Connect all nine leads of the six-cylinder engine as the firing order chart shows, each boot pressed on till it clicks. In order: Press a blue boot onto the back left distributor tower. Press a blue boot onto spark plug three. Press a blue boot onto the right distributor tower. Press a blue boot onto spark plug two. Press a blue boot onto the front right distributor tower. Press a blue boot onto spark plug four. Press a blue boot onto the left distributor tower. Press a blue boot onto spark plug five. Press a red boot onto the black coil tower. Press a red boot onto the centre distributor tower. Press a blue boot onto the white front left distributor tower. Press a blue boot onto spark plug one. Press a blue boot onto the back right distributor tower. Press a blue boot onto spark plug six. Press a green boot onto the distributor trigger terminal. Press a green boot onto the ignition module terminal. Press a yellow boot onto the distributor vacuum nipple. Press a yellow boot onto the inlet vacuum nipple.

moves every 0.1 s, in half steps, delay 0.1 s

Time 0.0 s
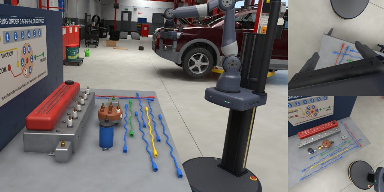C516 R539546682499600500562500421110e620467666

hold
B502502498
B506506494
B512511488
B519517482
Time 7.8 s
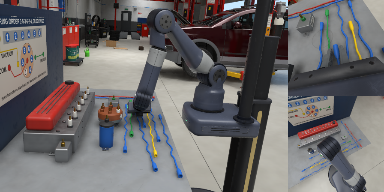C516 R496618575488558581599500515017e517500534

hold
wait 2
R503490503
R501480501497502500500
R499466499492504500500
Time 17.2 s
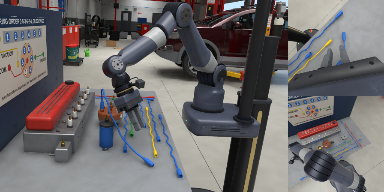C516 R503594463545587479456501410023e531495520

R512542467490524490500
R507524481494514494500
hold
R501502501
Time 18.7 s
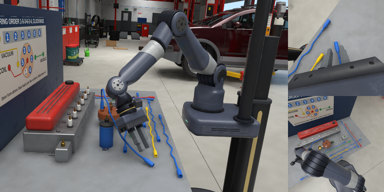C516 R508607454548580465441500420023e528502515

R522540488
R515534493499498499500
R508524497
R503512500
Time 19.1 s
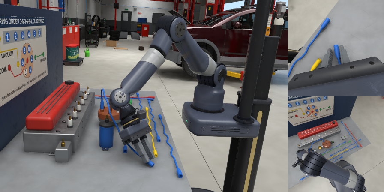C516 R512615451550579464441500419023e526507511

R500504503
hold
R500498503500502500477
R501498501
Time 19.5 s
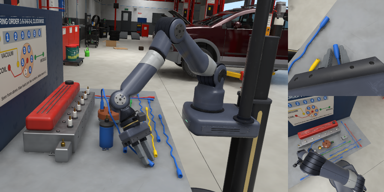C516 R512617451550579464441500419023e526508511

hold
hold
hold
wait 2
R501490501
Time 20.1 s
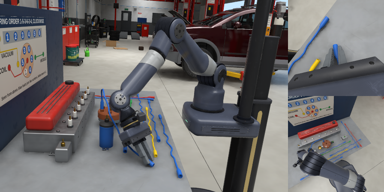C516 R512617451550579463441500420014e526508511

R499478504
R493460510502500504500
R483442520504500507500
R471426536512498514500
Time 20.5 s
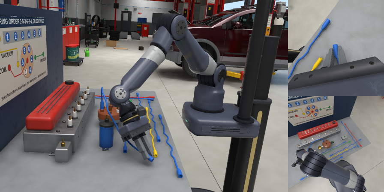C516 R511610452548580464441500420014e527505512

R457420550516500521500
R445428563517500525500
R436438575520500528500
R431446581523500531500
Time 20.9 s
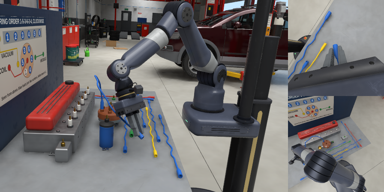C516 R500595464535590474441500420014e533493521

R428454581525500529500
R423460584525500529500
R421464582523500531500
R420464581523500531500
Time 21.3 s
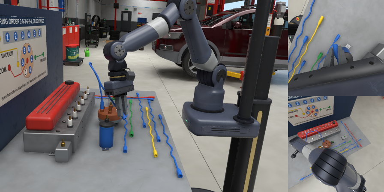C516 R483585481513599490440500420014e536486529

R415466582523500531500
R414470581523500531500
R414474581525500532500
R413482582525500532500
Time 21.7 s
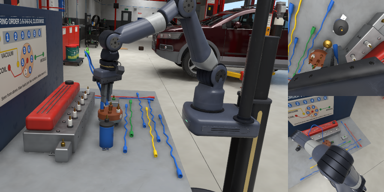C516 R464578499490599508440500420014e537484533

R411488581523500533500
R411500578525498535500
R414510575526498533500
R428520564522500529500
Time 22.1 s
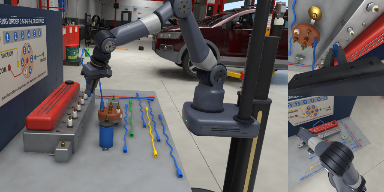C516 R445576516467591525440500420014e533485536

R443526551516500524500
R465524533510500515500
R485516516504500507500
R496508504
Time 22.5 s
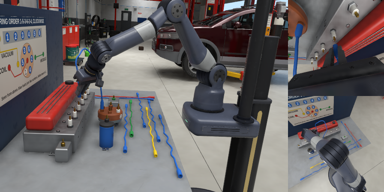C516 R434581525454582534440500420014e528489536

hold
hold
hold
hold
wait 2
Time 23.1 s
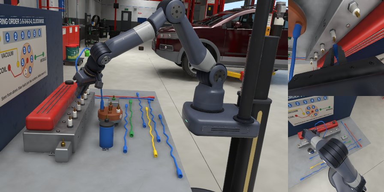C516 R433582525454582535440500420014e527490536

hold
R503502503501500501500
R503506503
R503512500501500501500
R503516500501500501500
R503520500
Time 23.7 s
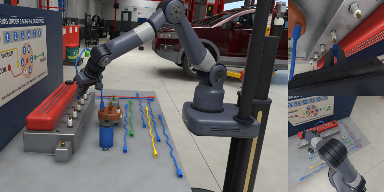C516 R434583525453581535440500420014e526491535

R503524503
R503524503
R503526503
R503524503500500500500
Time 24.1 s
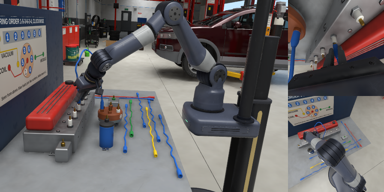C516 R434588525453581536440500420014e525492534

R502522504
R502512504
R502506504
R502500504
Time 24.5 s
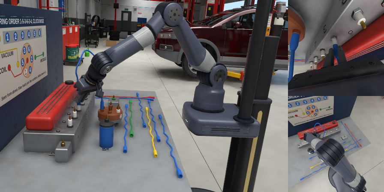C516 R434589525452580536440500420014e524493534

R502496504
R503494503
hold
hold
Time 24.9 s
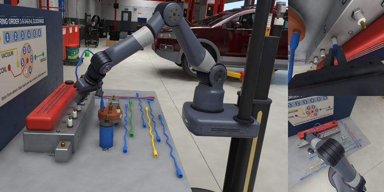C516 R434589525453581536440500420014e525493534

R503494503500500500510
hold
R501496501
hold
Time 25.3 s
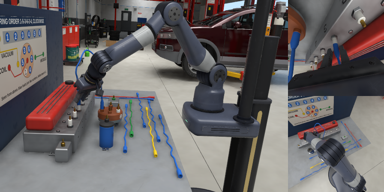C516 R434589525453581536440500420024e525493534

R504494498
R510486496
R521470490
R532452481
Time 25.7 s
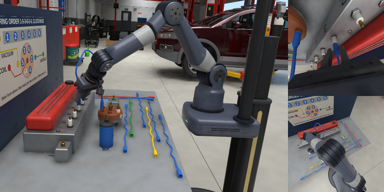C516 R435587524453581536440500420024e526492534

R549444472500496500500
R564442468497492497500
R577448472494484492500
R580458483491472486500
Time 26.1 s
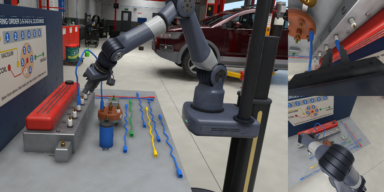C516 R447575518452582532444500417024e536484535

R575472497490464482500
R570482511491458478500
R560492524492456476500
R553498534492456476500
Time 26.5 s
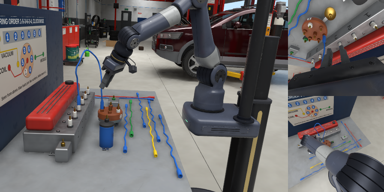C516 R464569518459591512474501404024e553472545

R549502544494456475500
R545506551498456473500
R541510556499456472500
R537512560502456472500
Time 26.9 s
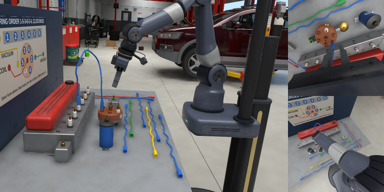C516 R474570529476597498507500400024e557470553

R534516566505456472500
R530520567507458473500
R524520567509458473500
R521522570512458473500
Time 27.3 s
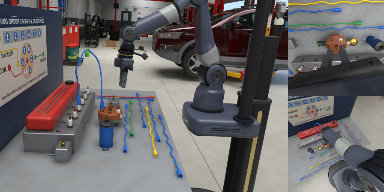C516 R480574542495600498535500406024e554470556

R518524570514458474500
R514526569515458476500
R511528569518458476500
R510528568522460477500
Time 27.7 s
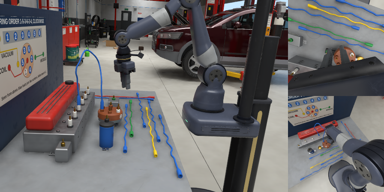C516 R483580557513599510563499423024e546473558

R508528566525460480500
R506532566525460480500
R503534561525460483500
R501534559528460485500
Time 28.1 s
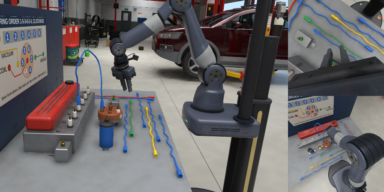C516 R484587572522592533584499445024e537478558

R500536555531460488500
R498538554531460488500
R497540552532460489500
R495544551534460494500
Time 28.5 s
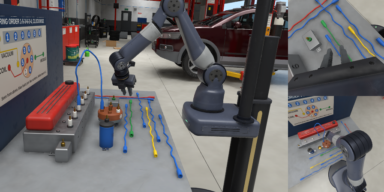C516 R484595584517579559596499473024e529483556

R497544544531462497500
R497544538530464498500
R496536530524472501500
R498524520516480501500
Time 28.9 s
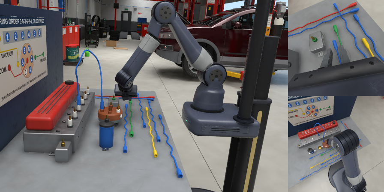C516 R482605594501562578600499500024e521491553

R502512510509490503500
hold
R501500501
hold
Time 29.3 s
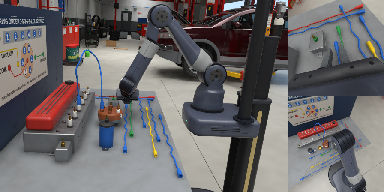C516 R482608596495558581600500507024e517495552

hold
R500506508
R499512518
R498522534
R497530541
R498532537500502500500
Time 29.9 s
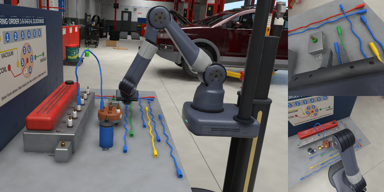C516 R482610600495558581600500506024e515497555

R499528524
R500520514
R500510506
R501504501
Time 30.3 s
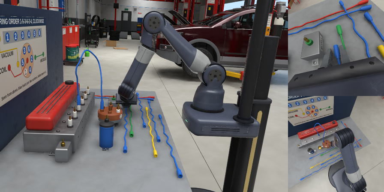C516 R481617606496558581600500505024e511502559

hold
hold
R501500501500500500477
hold
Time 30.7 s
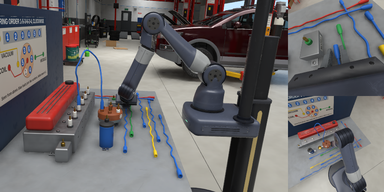C516 R481617606496558582600500506024e510503559

hold
R503498500
hold
hold
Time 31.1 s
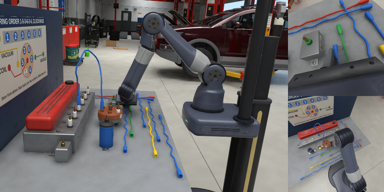C516 R481617606496558582600500506015e510503559

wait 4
R503500500
hold
hold
hold
R500490500
R501480499
R501462493492504500500
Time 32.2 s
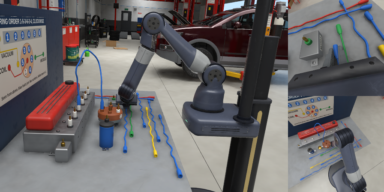C516 R481617606496558582600500506014e511502559

R500446486483508500500
R499434475472514501500
R498430465463518501500
R496434455459522502500
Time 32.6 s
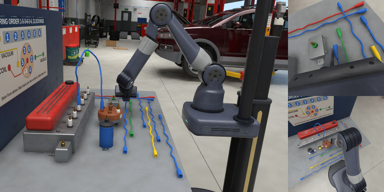C516 R481606602500567574600500500014e520491560

R493440446455522504500
R490446441453522505500
R489452437453522508500
R487460435455522509500
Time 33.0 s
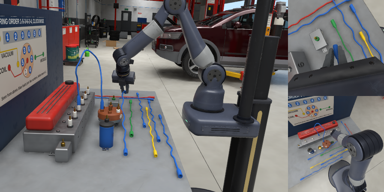C516 R479592591508588547599500483014e534480562

R486464434455522512500
R485472435455520512500
R485476438455520515500
R483482440456520516500
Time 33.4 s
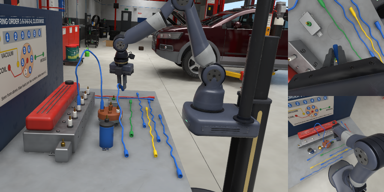C516 R476584576505599515595500468014e541476564

R483488440457520519500
R483494440457520519500
R483500445458520521500
R481508448458520523500
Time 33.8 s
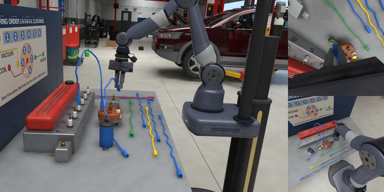C516 R472581563491598483589500455014e546474566

R482514452461518523500
R484520459466516520500
R487524471475512517500
R491520483485508510500
